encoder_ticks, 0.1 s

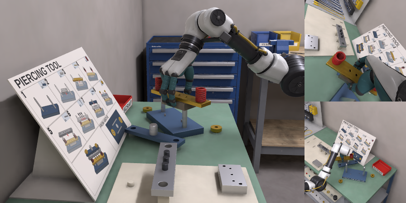R joints 61 37 69 44 -96 -27, 603 -487 996, -1 -1 -100, 95 30 -1, 45, tips 15 17 124, 24 77 125, 6 77 126, -10 42 56, -22 41 51. Torso joints 284. Base. Camera 1011 234 1263, -39 -87 -31, -91 42 -2
2740,2474,2830,2554,960,1744,45,15,17,124,24,77,125,6,77,126,-10,42,56,-22,41,51,284,0,0,2048

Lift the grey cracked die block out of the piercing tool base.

2651,2455,2931,2590,962,1759,30,21,70,99,21,46,116,5,48,113,-10,42,56,-22,41,51,284,0,0,2048
